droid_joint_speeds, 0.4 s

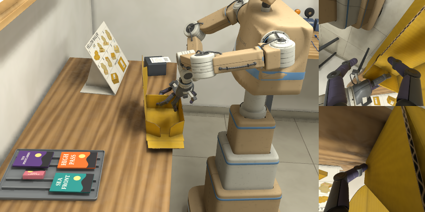R joints 57 29 -116 103 21 -65 -4, 448 -132 34, 75 14 -64, -19 98 0, 11, tips 0 -18 144, 0 9 145. L joints 82 4 -104 89 -54 -4 21, 333 -30 79, -5 -37 -93, 87 44 -22, 74, tips 0 47 146, 0 -44 146. Torso joints 557. Base. Camera 596 1700 1048, -7 -87 -49, -100 7 3

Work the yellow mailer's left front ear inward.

[-0.50, 0.05, 1.55, 0.15, -2.08, -0.09, 0.59, 0.68, 0.000, -0.020, 0.006, 0.000, 0.041, 0.006, 0.17, 0.51, 0.23, 0.68, -0.15, -0.07, 0.39, 0.55, 0.000, -0.010, 0.000, 0.000, 0.024, -0.002, 0.002, 0.000, 0.000, 0.000]
